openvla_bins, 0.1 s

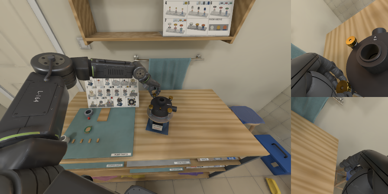R 478 76 265, 0 74 67, 31 -64 71, 81, tips 13 -10 103, 18 89 104, 3 90 105, -11 90 102, -24 88 86. L 53 -15 604, -1 74 67, -91 27 -32, 14, tips 16 -26 103, 20 -54 105, 3 -52 104, -8 -34 50, -18 -34 44. Base. Head 18 42. Camera 617, 0 -74 -67

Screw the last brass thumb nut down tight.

128 128 128 128 128 128 255 128 128 128 128 128 128 128 128 128 128 128 128 128 128 128 128 128 128 128 149 147 2 127 129 129 129 127 128 128 128 128 128 128 128 128 127 127 128 128 128 128 128
